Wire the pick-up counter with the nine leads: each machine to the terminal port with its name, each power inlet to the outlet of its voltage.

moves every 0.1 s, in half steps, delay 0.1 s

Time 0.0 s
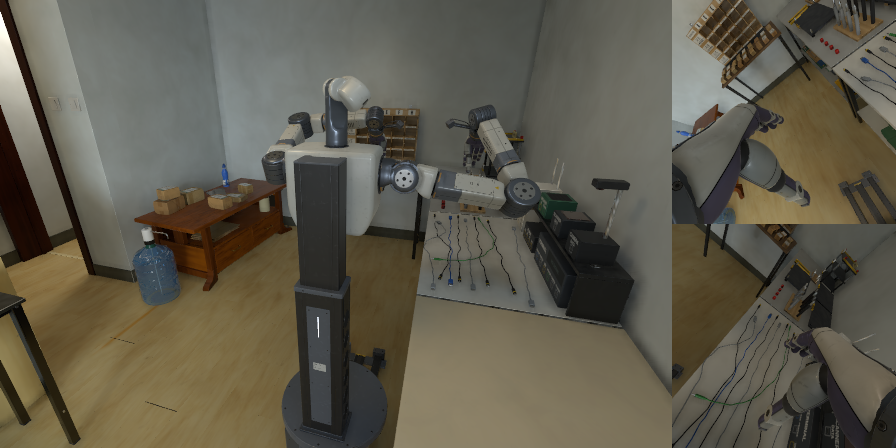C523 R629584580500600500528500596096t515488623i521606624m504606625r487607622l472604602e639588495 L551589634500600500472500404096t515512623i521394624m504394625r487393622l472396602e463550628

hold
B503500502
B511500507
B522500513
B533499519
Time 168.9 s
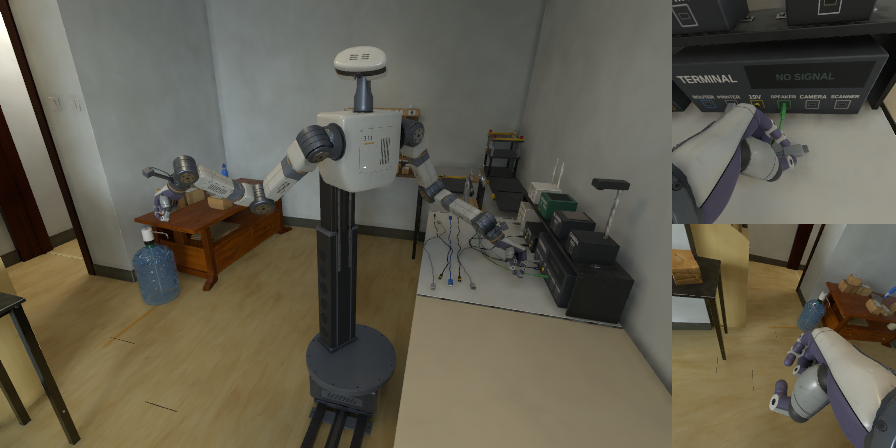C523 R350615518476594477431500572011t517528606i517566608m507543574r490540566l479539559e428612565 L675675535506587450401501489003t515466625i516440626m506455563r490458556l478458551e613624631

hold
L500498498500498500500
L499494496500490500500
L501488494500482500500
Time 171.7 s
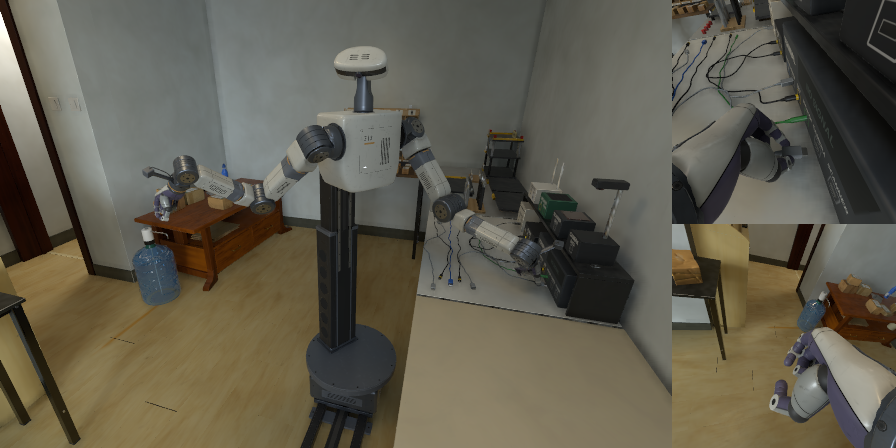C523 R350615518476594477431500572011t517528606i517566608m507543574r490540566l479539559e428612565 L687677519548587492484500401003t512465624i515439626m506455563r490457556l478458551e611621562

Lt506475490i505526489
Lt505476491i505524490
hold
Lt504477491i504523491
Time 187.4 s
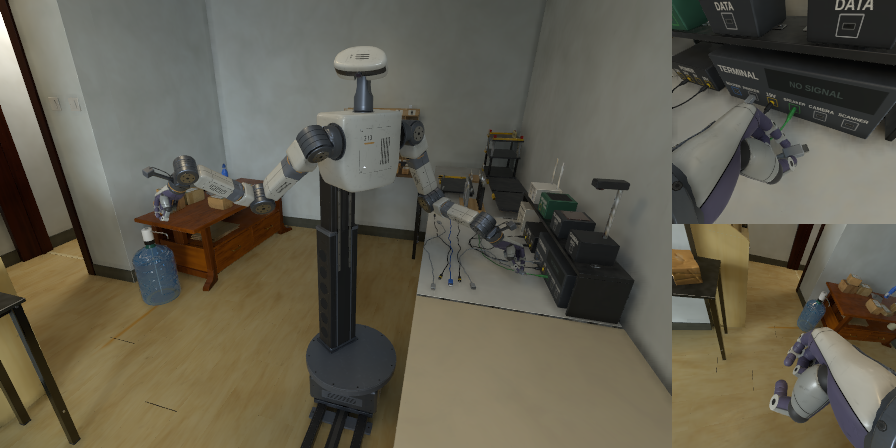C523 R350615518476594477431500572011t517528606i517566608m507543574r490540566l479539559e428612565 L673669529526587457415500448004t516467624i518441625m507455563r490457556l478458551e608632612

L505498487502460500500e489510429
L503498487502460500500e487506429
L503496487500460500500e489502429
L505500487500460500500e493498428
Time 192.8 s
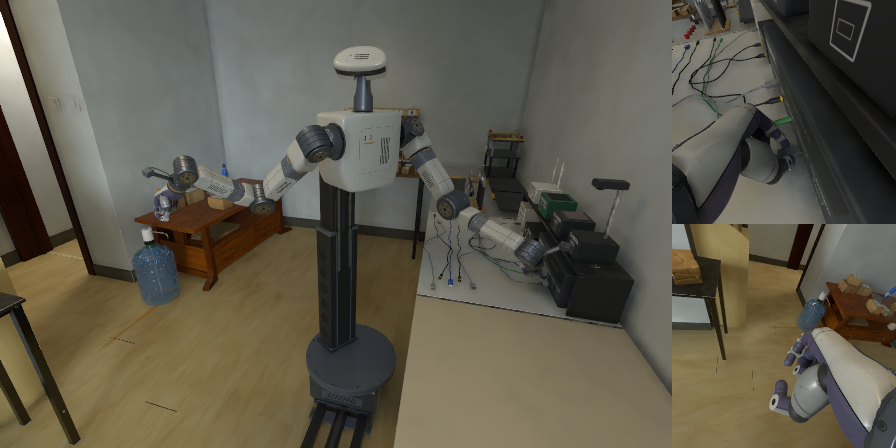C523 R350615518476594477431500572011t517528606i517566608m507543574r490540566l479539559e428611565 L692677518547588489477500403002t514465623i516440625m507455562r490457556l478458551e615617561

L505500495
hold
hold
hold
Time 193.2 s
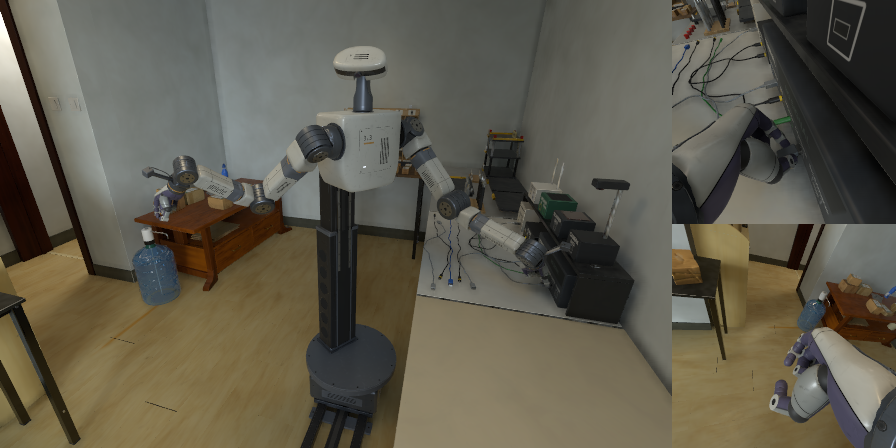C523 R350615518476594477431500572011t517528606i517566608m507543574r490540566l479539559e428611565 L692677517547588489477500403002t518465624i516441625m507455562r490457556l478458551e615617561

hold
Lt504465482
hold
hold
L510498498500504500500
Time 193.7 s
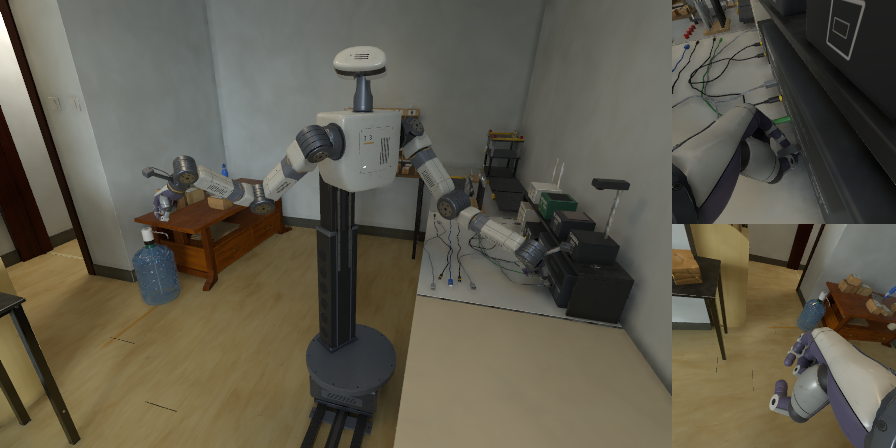C523 R350615518476594477431500572011t517528606i517566608m507543574r490540566l479539559e428611565 L692677517547588489476500403003t518466624i516441625m507455562r490457556l478458551e615617561

L512496498500506500500
L513498495
L513500493
hold
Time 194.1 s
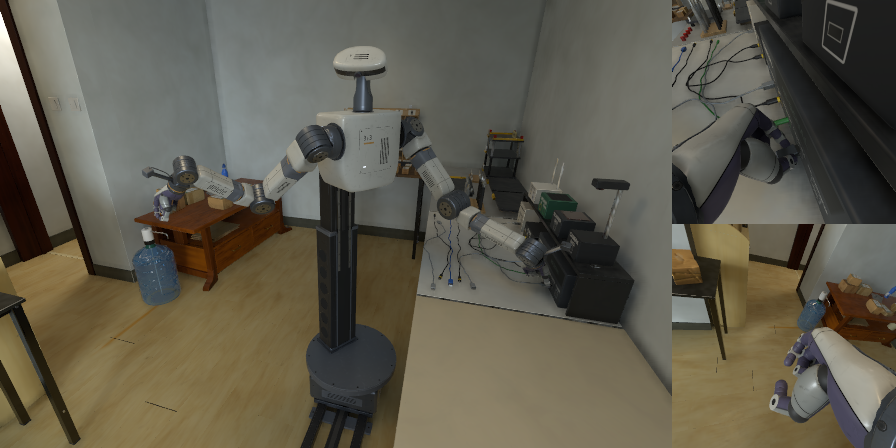C523 R350615518476594477431500572011t517528606i517566608m507543574r490540566l479539559e428611565 L693677517546588488474500403003t517465623i516441625m507455562r490457556l478458551e615617561

hold
L509500494498502498500
Lt504466483i508537478
hold
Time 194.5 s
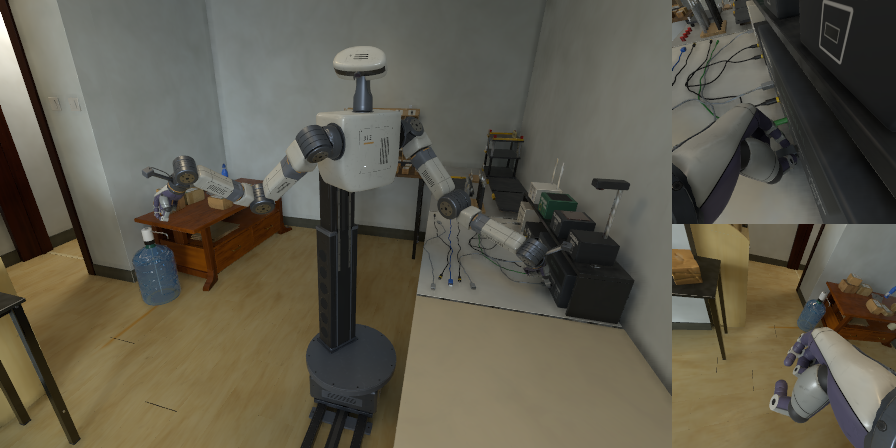C523 R350615518476594477431500572011t517528606i517566608m507543574r490540566l479539559e428611565 L693677517546588488474500403002t517465623i516440625m507455562r490457556l478458551e615617561

hold
hold
hold
L509502494
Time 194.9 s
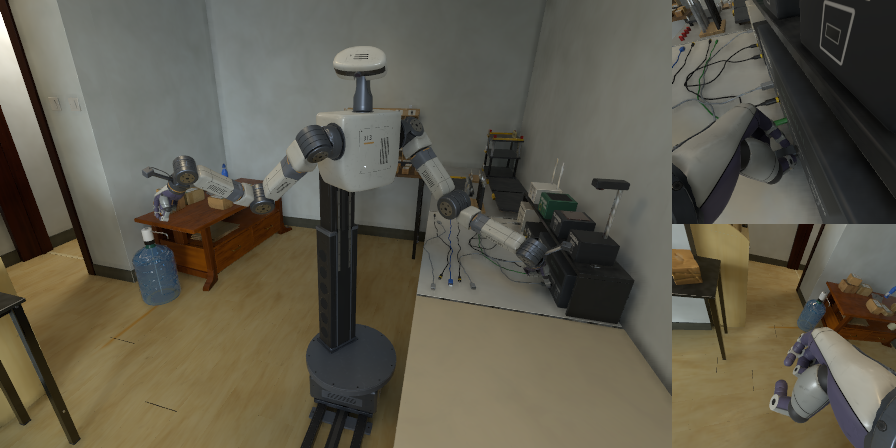C523 R350615518476594477431500572011t517528606i517566608m507543574r490540566l479539559e428611565 L693677517546588488474500403002t516465623i516440625m507455562r490457556l478458551e615617561

L509504494
L511506494
L511502494
L511498494
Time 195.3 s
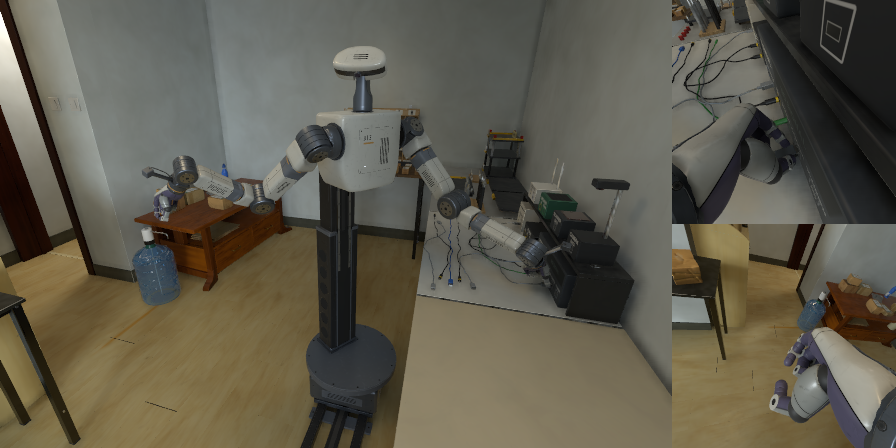C523 R350615518476594477431500572011t517528606i517566608m507543574r490540566l479539559e428611565 L694677517546588488474500403002t515465623i516440625m507455562r490457556l478458551e615617561

L511494494
L511492494
L511496494
L509504494
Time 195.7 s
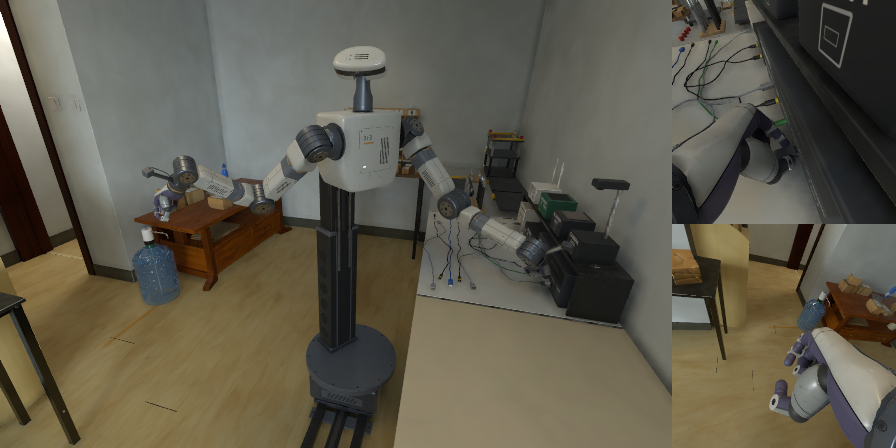C523 R350615518476594477431500572011t517528606i517566608m507543574r490540566l479539559e428611565 L694676517546588488474500403002t514465623i516440625m507455562r490457556l478458551e615617561

L509508494
L509510492
L509504492
L511498494
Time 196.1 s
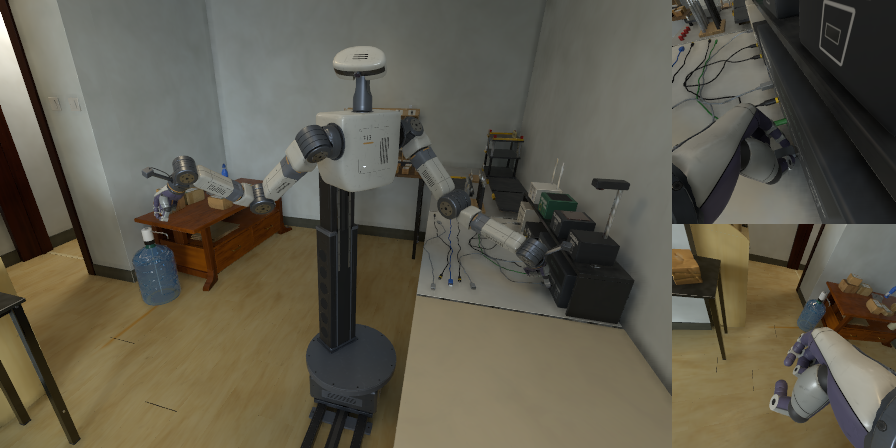C523 R350615518476594477431500572011t517528606i517566608m507543574r490540566l479539559e428611565 L694677517546588488474500403002t514465623i516440625m507455562r490457556l478458551e615617561

L511494494
L511492494
L509498492t509466483
L509504492
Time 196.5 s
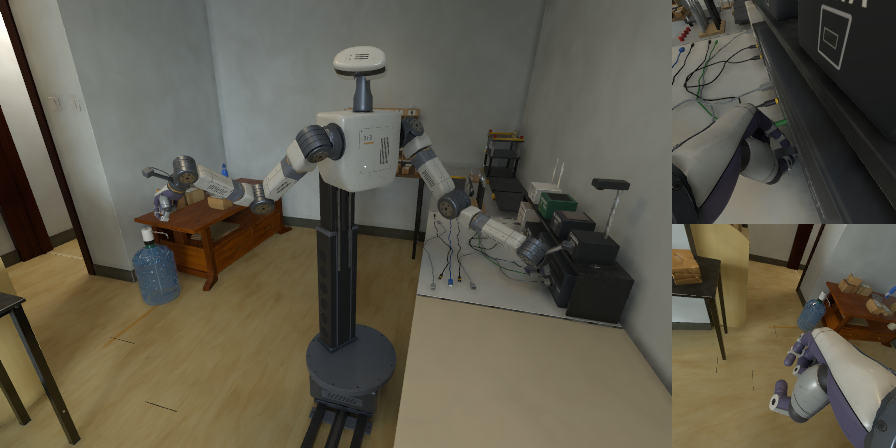C523 R350615518476594477431500572011t517528606i517566608m507543574r490540566l479539559e428612565 L694676517546588488474500403002t513465623i516440625m507455562r490457556l478458551e615617561

hold
hold
hold
L511506492
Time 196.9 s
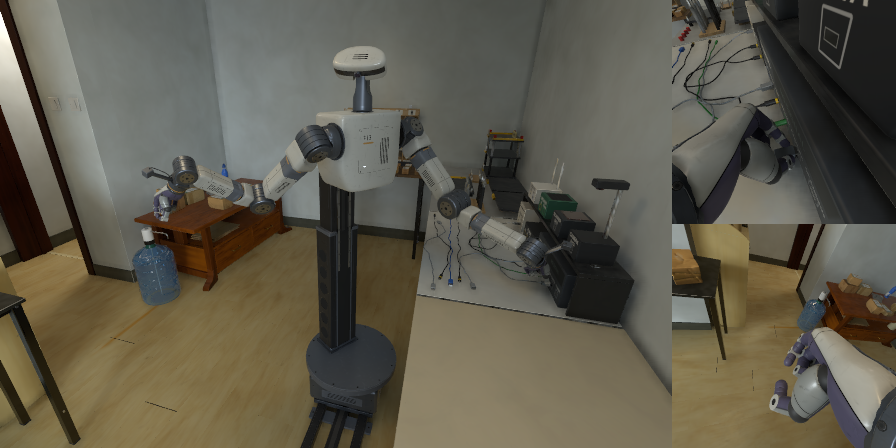C523 R350615518476594477431500572011t517528606i517566608m507543574r490540566l479539559e428611565 L694676517546588488474500403002t514465623i516440625m507455562r490457556l478458551e616617561

L511510492
L511506492
L513498491
L513494491
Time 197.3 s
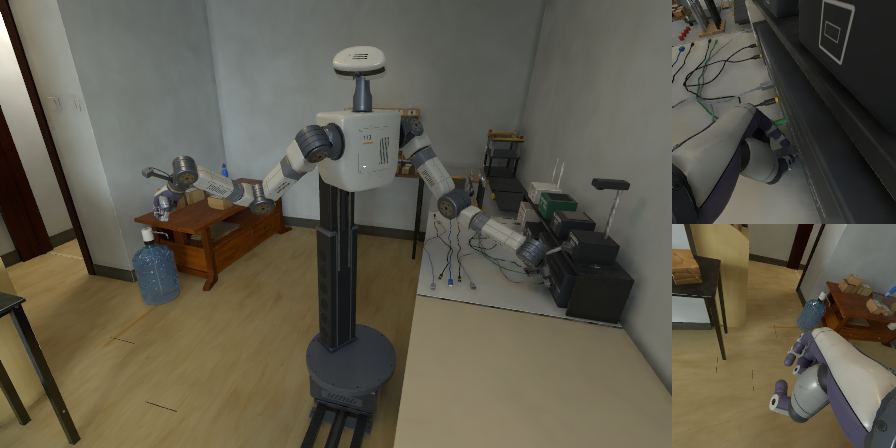C523 R350615518476594477431500572011t517528606i517566608m507543574r490540566l479539559e428611565 L694677517546588488474500403002t514465623i516440625m507455562r490457556l478458551e616616561

L513492491
L511498492
L511504492t510467483
L511508492
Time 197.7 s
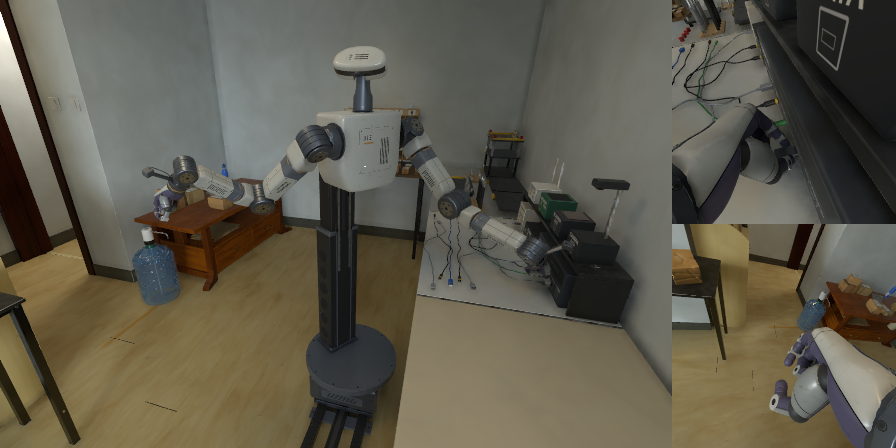C523 R350615518476594477431500572011t517528606i517566608m507543574r490540566l479539559e428611565 L694676517546588488474500403002t513465623i516440625m507455562r490457556l478458551e616617561

L511510492
L513506491
L513498493
L513494493
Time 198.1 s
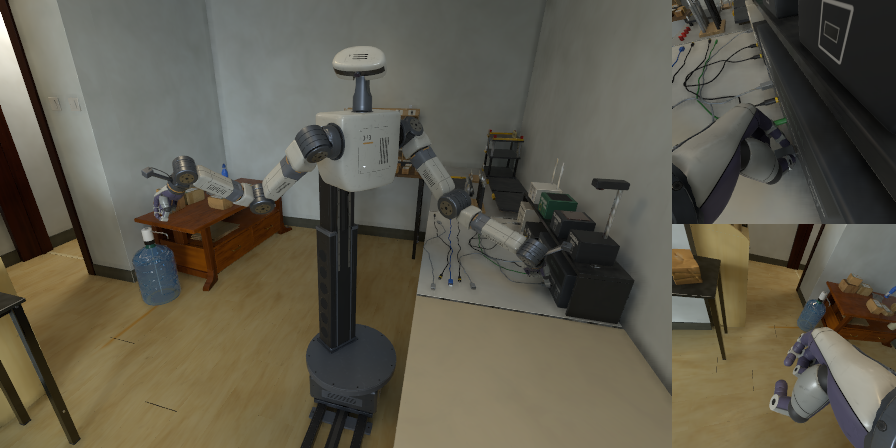C523 R349615518476594477431500572011t517528606i517566608m507543574r490540566l479539559e428611565 L694677517546588488474500403002t514465623i516440625m507455562r490457556l478458551e616616561

L515492493
L513498491
L513504491
hold
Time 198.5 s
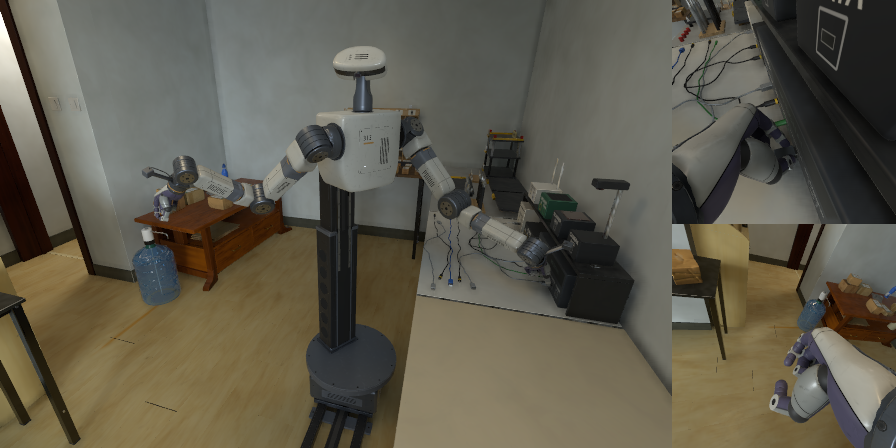C523 R350615518476594477431500572011t517528606i517566608m507543574r490540566l479539559e428611565 L694676517546588488474500403002t514465623i516440625m507455562r490457556l478458551e616616561

hold
hold
L511506494
L511510494
L511506492
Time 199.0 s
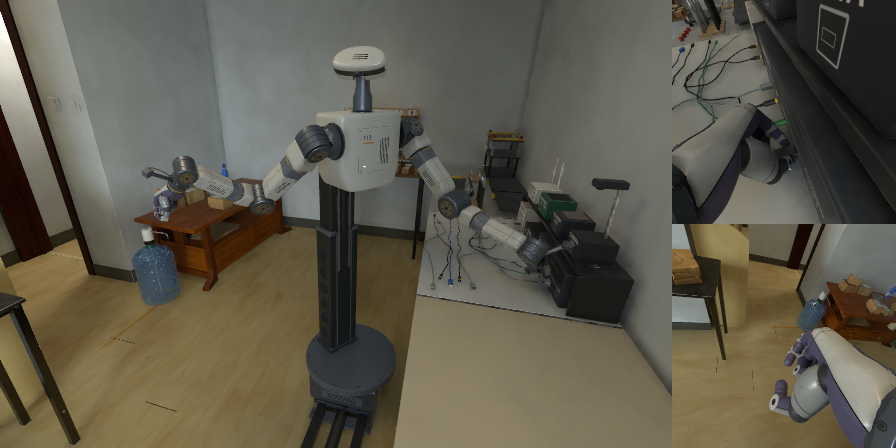C523 R350615518476594477431500572011t517528606i517566608m507543574r490540566l479539559e428611565 L694677517546588488474500403002t514465623i516440625m507455562r490457556l478458551e616616561

L513498491
L513494491
L513492493
L513498493
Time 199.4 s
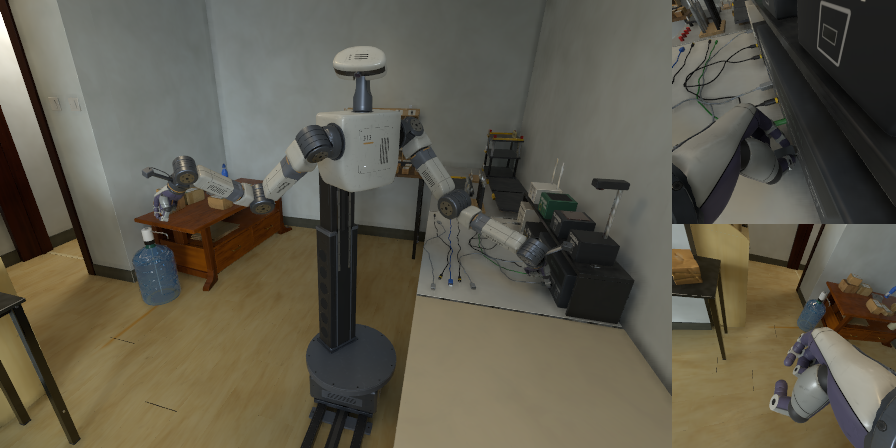C523 R350615518476594477431500572011t517528606i517566608m507543574r490540566l479539559e428612565 L694677517546588488474500403002t514465623i516440625m507455562r490457556l478458551e616616561

L513504493
L513508491
L513510491
L513506491
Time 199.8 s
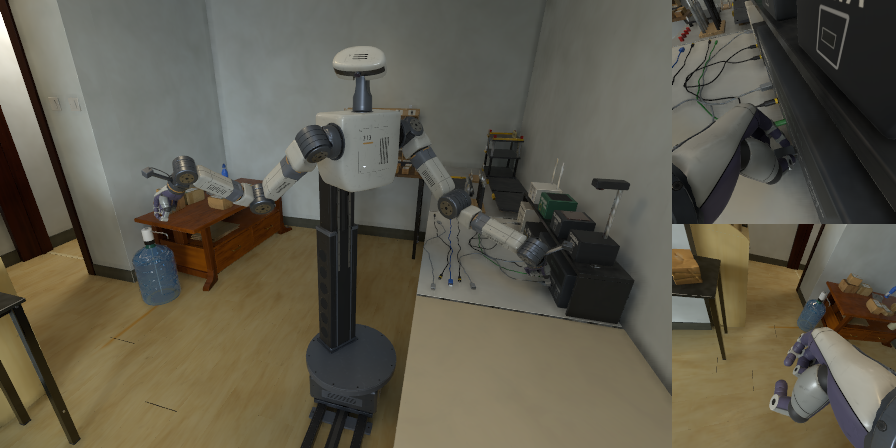C523 R349615518476594477431500572011t517528606i517566608m507543574r490540566l479539559e428611565 L694677517546588488474500403002t514465623i516440625m507455562r490457556l478458551e616616561

L513500493t510467484i509538478
L513494493t506465482i508537479
L515492493
L513498493
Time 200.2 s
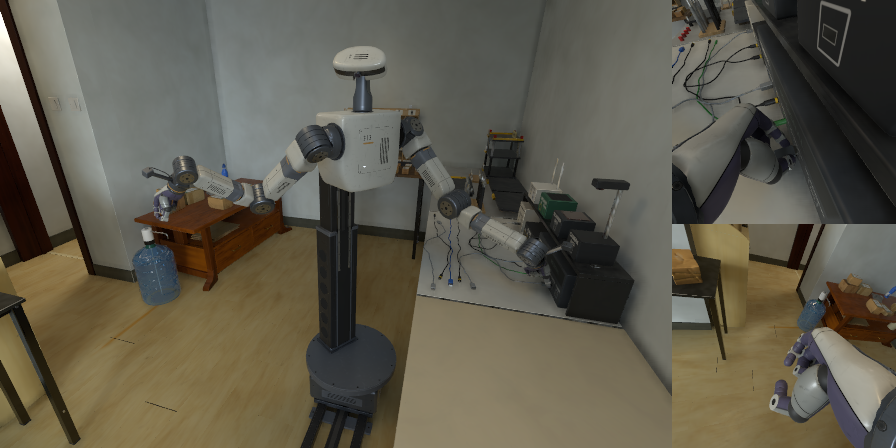C523 R350615518476594477431500572011t517528606i517566608m507543574r490540566l479539559e428612565 L694676517546588488474500403002t513465623i516440625m507455562r490457556l478458551e616616561

L511504492
hold
hold
hold
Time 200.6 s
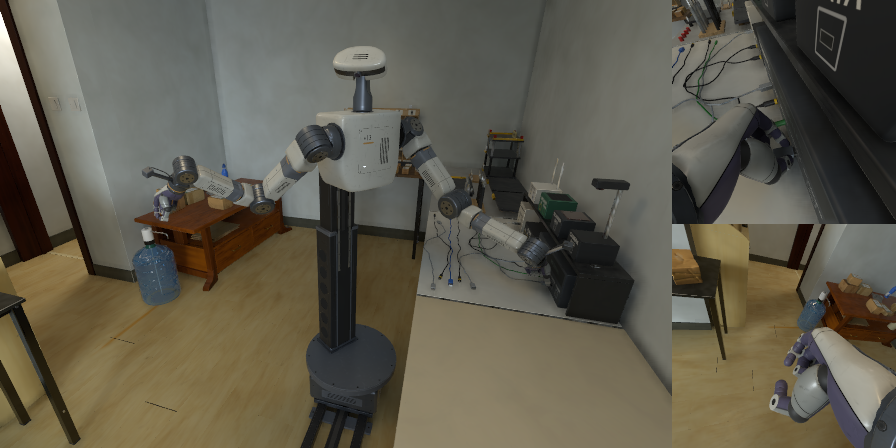C523 R350615518476594477431500572011t517528606i517566608m507543574r490540566l479539559e428611565 L695676517546588488474500403002t511464623i515440625m507455562r490457556l478458551e616616561

L509504492496496493500
L507504493495488485500
L505504493494486481500
L505504493494486481500t511466483
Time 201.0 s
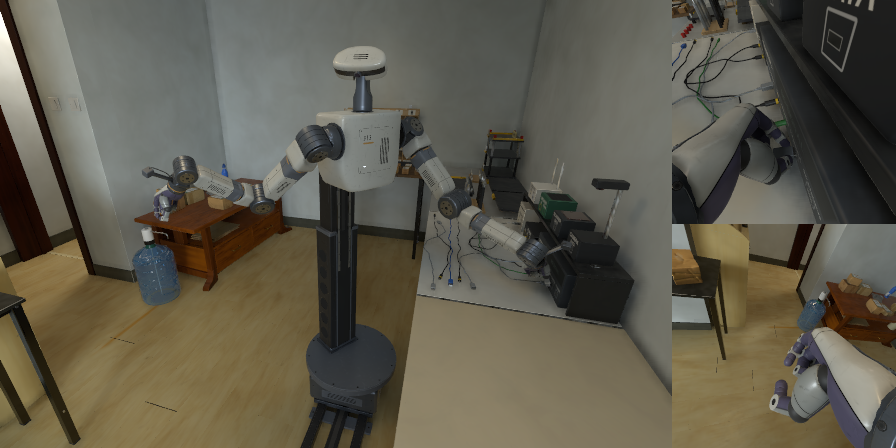C523 R350615518476594477431500572011t517528606i517566608m507543574r490540566l479539559e428611565 L695676517552584489480500402001t510464623i515439625m507455562r490457556l478458551e615616559

L505504493495492487500
hold
hold
Lt513463479i509541475
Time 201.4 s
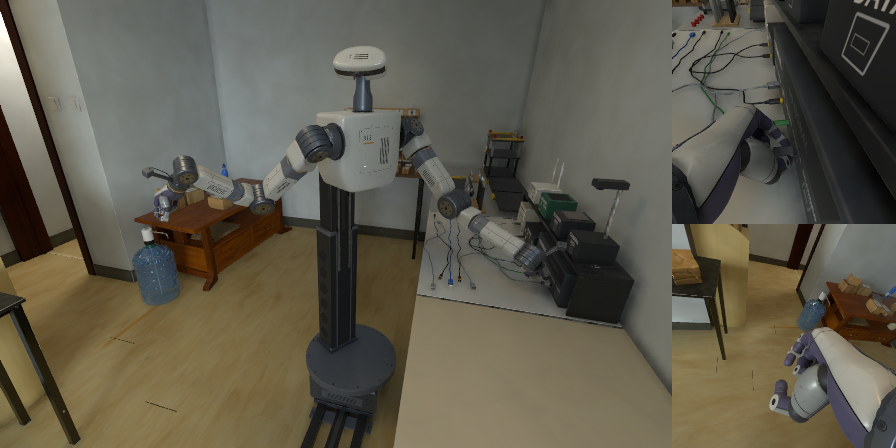C523 R350615518476594477431500572011t517528606i517566608m507543574r490540566l479539559e428611565 L694677517559580490485499401001t510464622i516439625m507455562r490457556l478458551e614615558

Lt514460477i511543472
L511502494t514460476i511544471
L513502493t514459474i511546468
L515502493t515458472i513549465
L517502492i514551463
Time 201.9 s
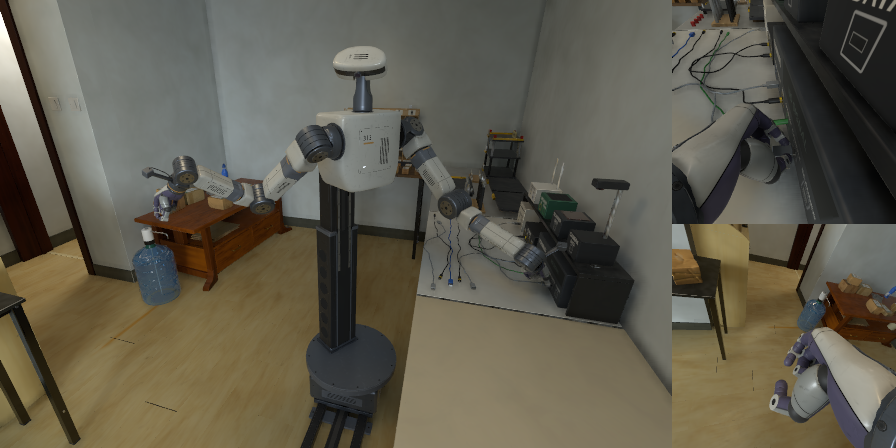C523 R350615518476594477431500572011t517528606i517566608m507543574r490540566l479539559e428611565 L694677517559580490484499401000t510461621i515437625m507455562r490457556l478458551e615615558

L515502495i514553462
L514504497t515463475i514555461
L514502499
L514500499
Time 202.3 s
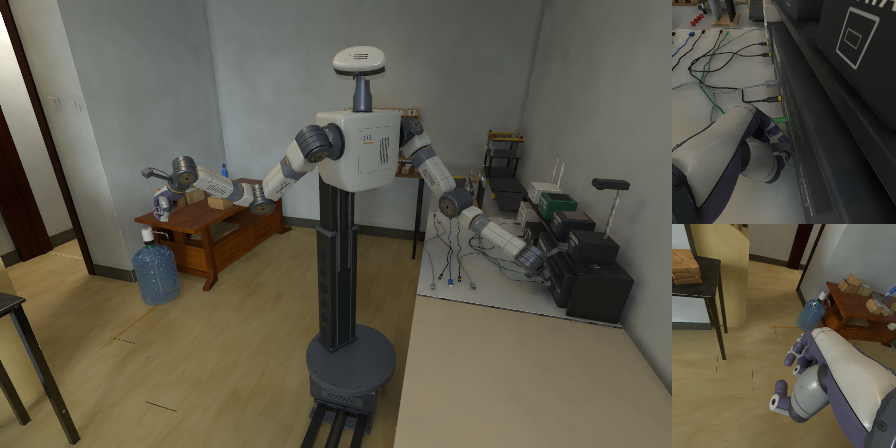C523 R350615518476594477431500572011t517528606i517566608m507543574r490540566l479539559e428611565 L695677516559580490484499401000t510457620i515433625m507455562r490457556l478458551e615614556

L515498501
L514496499
L514498499t516464476i515556461
L514500499
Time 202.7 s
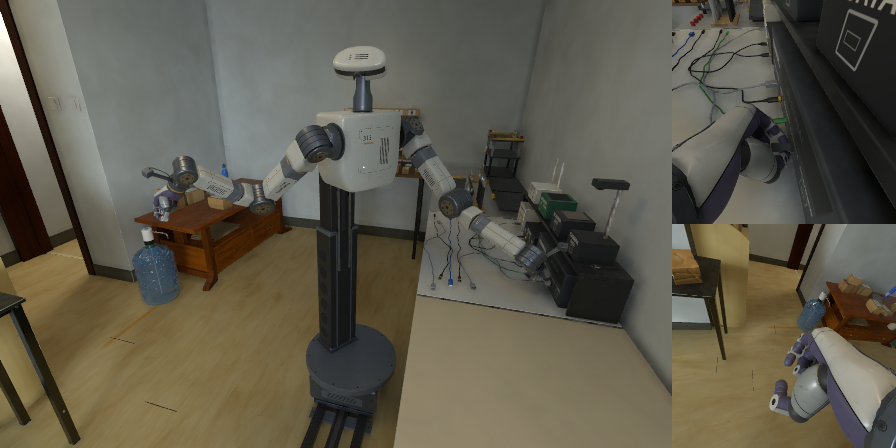C523 R350615518476594477431500572011t517528606i517566608m507543574r490540566l479539559e428611565 L695677516558581490484499401000t510457620i515433625m507455562r490457556l478458551e615614557

L514502499500500498500
hold
hold
hold
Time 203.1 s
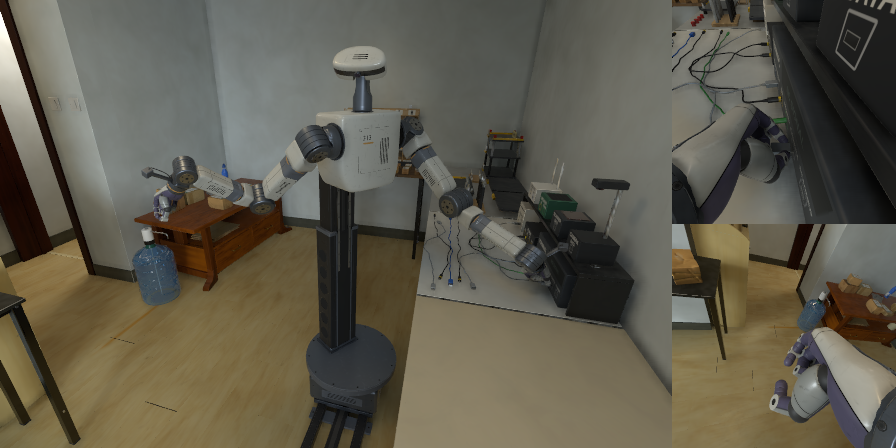C523 R350615518476594477431500572011t517528606i517566608m507543574r490540566l479539559e428611565 L695677516559581490485499401000t510457620i515433625m507455562r490457556l478458551e615613556

L514502497
L515502495
L517500492t517465477
hold
L519500494
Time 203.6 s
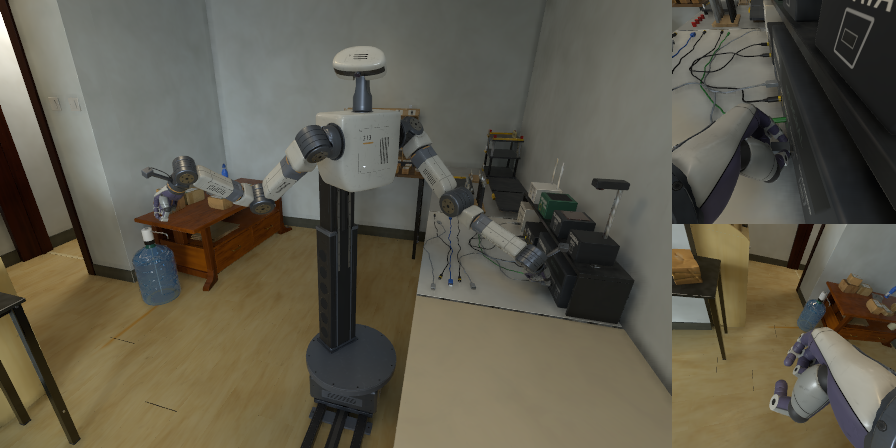C523 R350615518476594477431500572011t517528606i517566608m507543574r490540566l479539559e428611565 L695677515558581491485499401000t510455619i515432625m507455562r490457556l478458551e615612555

hold
Lt511464475i513557464
hold
hold
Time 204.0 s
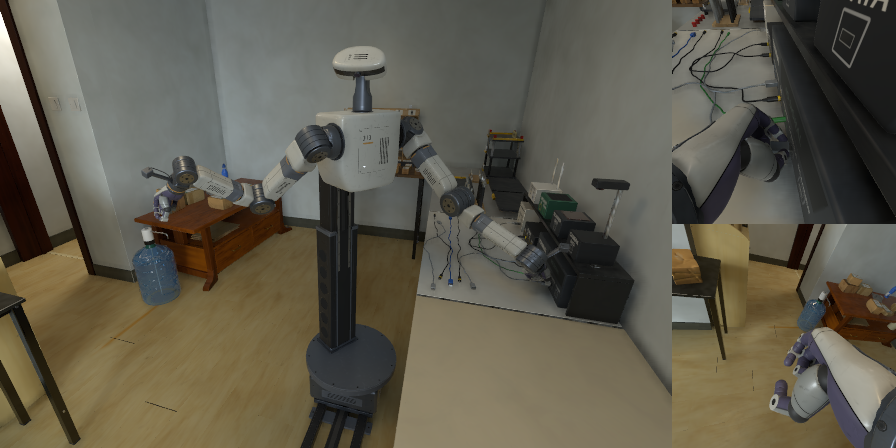C523 R350615518476594477431500572011t517528606i517566608m507543574r490540566l479539559e428611565 L695677515559580491485499401000t509454619i514430625m507455562r490457556l478458551e616612554

hold
Lt516469478i513559462
hold
L512500500t516474483i511554470
L511500502t515480489i509549477
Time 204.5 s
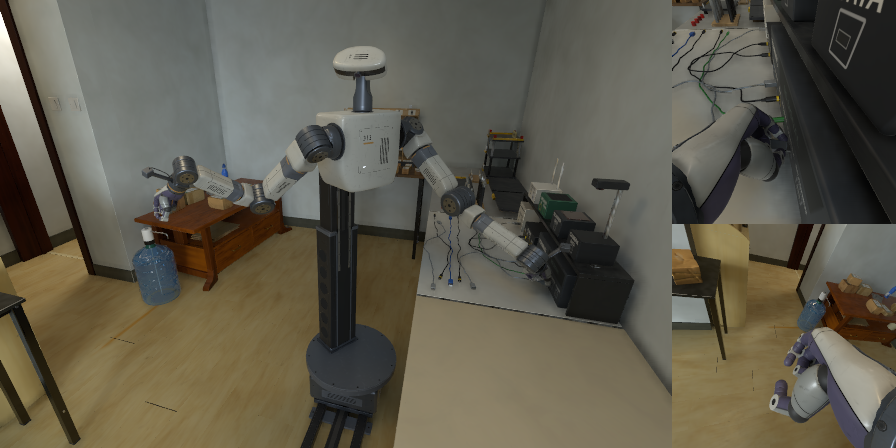C523 R350615518476594477431500572011t517528606i517566608m507543574r490540566l479539559e428611565 L696677515559580491485499401000t506451617i515430625m507455562r490457556l478458551e616611554

L507500505t514486494i507543483
L507502507t514488495i506539486
L507502505t514488495i506535487
L507502503t514486495i504529489
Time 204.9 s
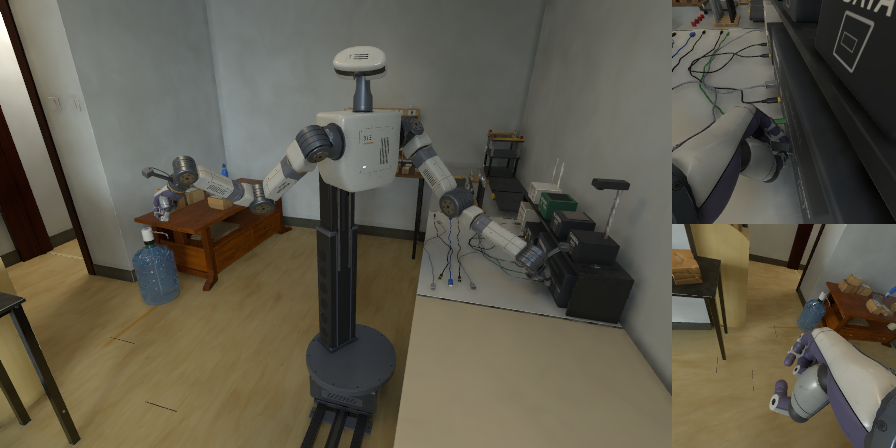C523 R350615518476594477431500572011t517528606i517566608m507543574r490540566l479539559e428611565 L695677516559580490485499401000t507457620i516434626m507455562r490457556l478458551e615613556

Lt514486495i504525491
Li504523492
Lt512486495
Li502522492
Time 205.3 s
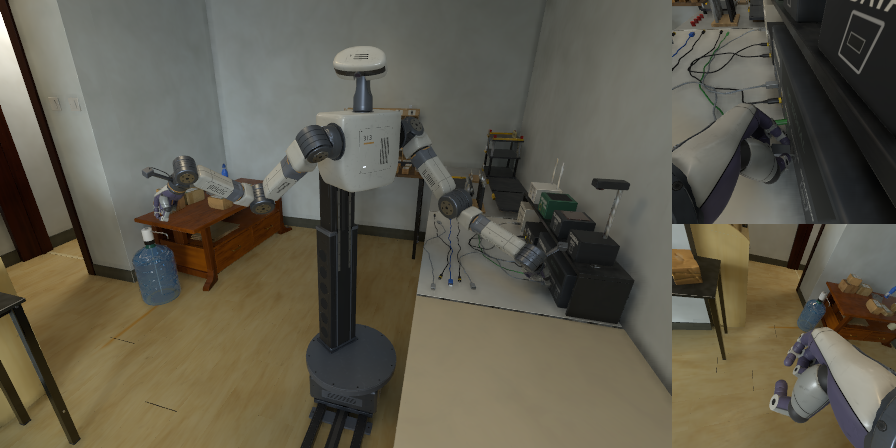C523 R350615518476594477431500572011t517528606i517566608m507543574r490540566l479539559e428611565 L695677517559580490485499401000t509461621i516436626m507455562r490457556l478458551e615615558

hold
Li503521493
Lt512486495
Lt512487496i502519494
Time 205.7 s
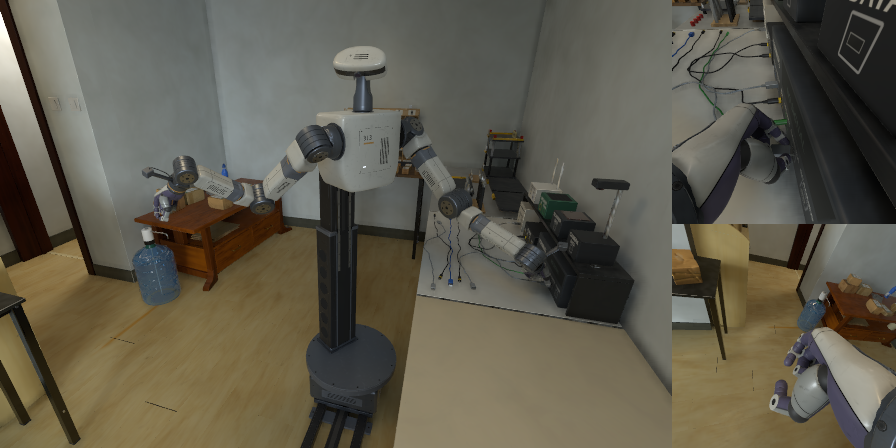C523 R350615518476594477431500572011t517528606i517566608m507543574r490540566l479539559e428611565 L695677517559580490484499401000t509461621i516436626m507455562r490457556l478458551e615615558

L506500499t512489497i502518495
L502500502t512490497i502516495
L500502502t510490497
L498502502i502514496
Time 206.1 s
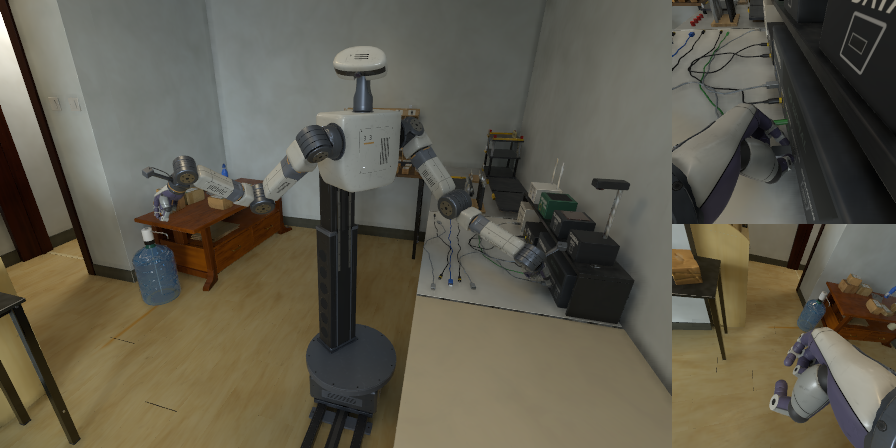C523 R350615518476594477431500572011t517528606i517566608m507543574r490540566l479539559e428611565 L695677517559580490484499401002t514464623i515437626m507455562r490457556l478458551e614615558

Lt507489497
Lt505489496
Lt505489496i502512496
Lt504489496
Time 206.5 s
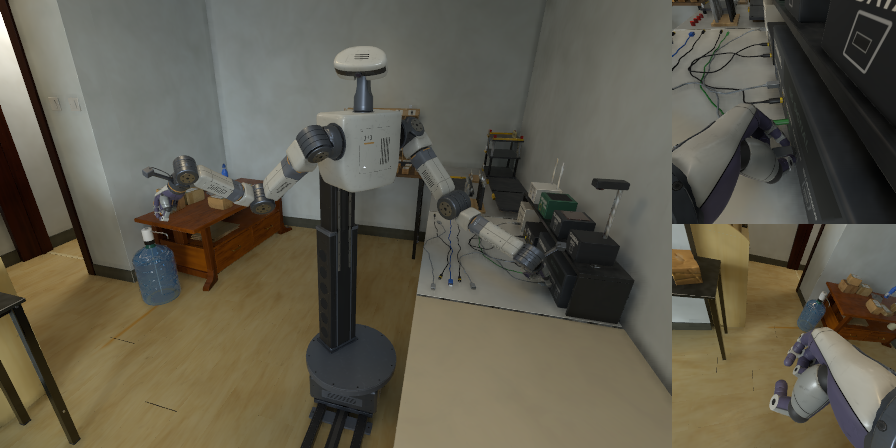C523 R350615518476594477431500572011t517528606i517566608m507543574r490540566l479539559e428611565 L694677517559580490484499401003t515465623i515438626m507455562r490457556l478458551e614616559

hold
hold
L495500503t504483494i501513496m499500501
L489500504t505473489i503521492l500500501
L481504508
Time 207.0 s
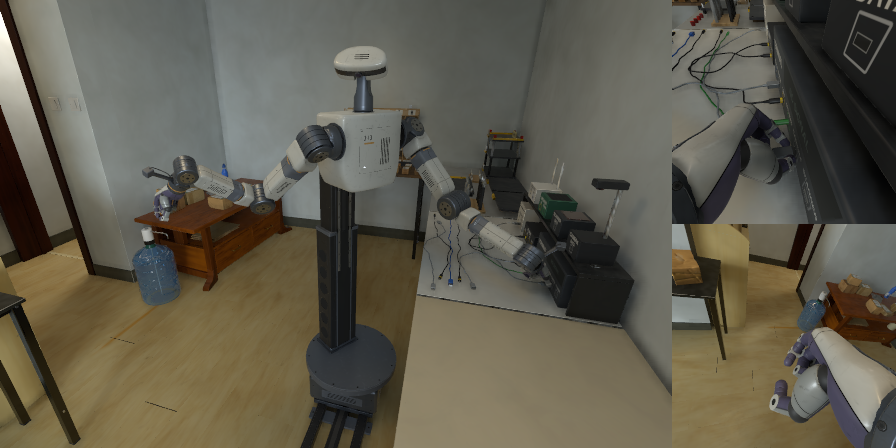C523 R350615518476594477431500572011t517528606i517566608m507543574r490540566l479539559e428611565 L694677517559580490484499401003t515465623i515439626m506455562r490457556l478458551e613617560

L475508509t504471487i504524491
L479514506t503474488i504523491
L486522503t501483493i503517494m500499499l500500499
L492526502t500489496i502514496
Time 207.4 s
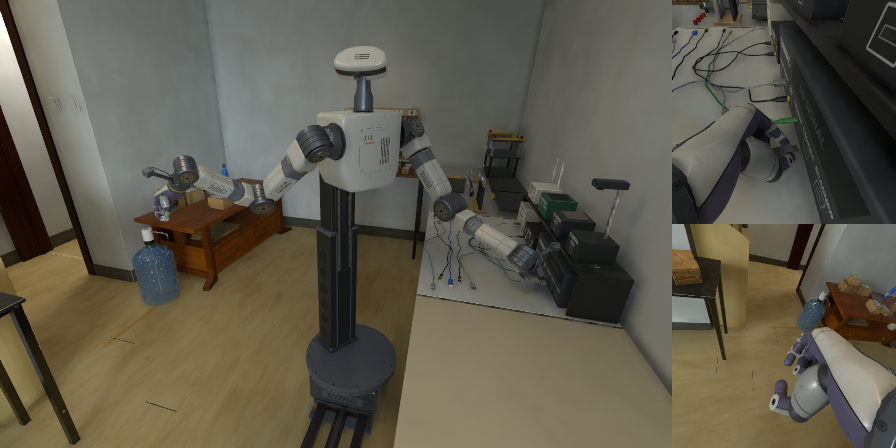C523 R350615518476594477431500572011t517528606i517566608m507543574r490540566l479539559e428611565 L690678518559580490484499401001t516462623i515437626m506455563r490457556l478458551e611620562

L496522501
L498514500l501500500
L500508500t500488496
hold
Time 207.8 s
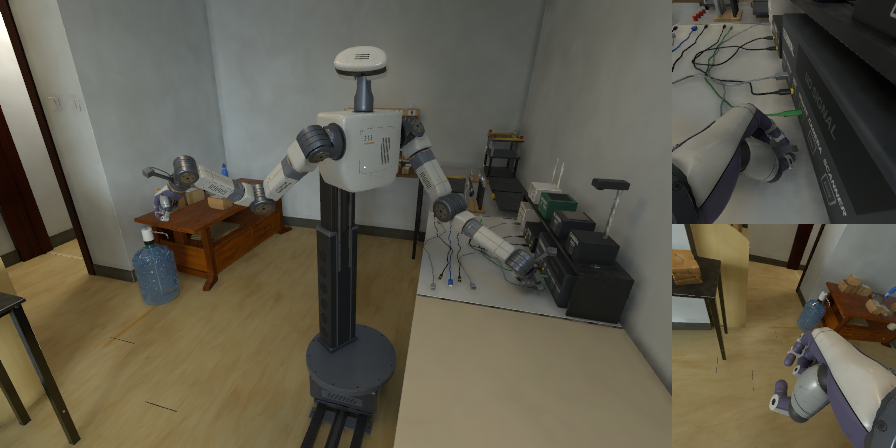C523 R350615518476594477431500572011t517528606i517566608m507543574r490540566l479539559e428611565 L689683519559580490484499401002t515463623i515436626m506454562r490457556l478458551e611620561

hold
hold
Lt500494498i501507498
Lt501500500i500500501
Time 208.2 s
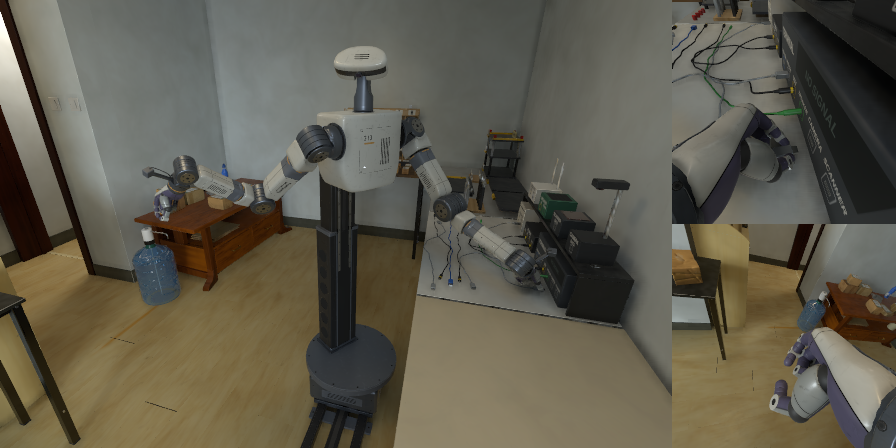C523 R350615518476594477431500572011t517528606i517566608m507543574r490540566l479539559e428611565 L689683518559580490484499401003t515463623i515437626m506454562r490457556l478458551e611619560

Lt500502500i500498500
Lt500504500i499496499
Lt500504500i500496499
hold
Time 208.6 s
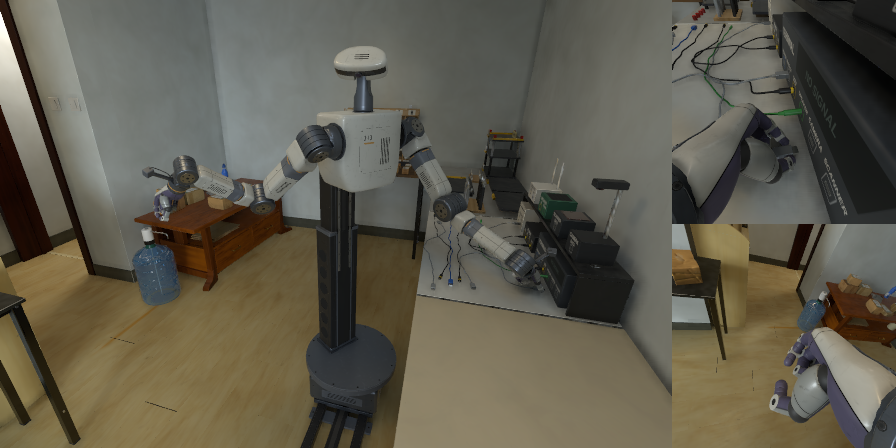C523 R350615518476594477431500572011t517528606i517566608m507543574r490540566l479539559e428611565 L689683519559580490484499401008t514467623i515433626m506454562r490457556l478458551e611619560

Lt500503500i500499500m500500503r500502503l500501503
Lt500503501i500502500m500502507r500501503
L494500501m500500507r500502506l501502506
L489502504500504498500m500501507l500501504
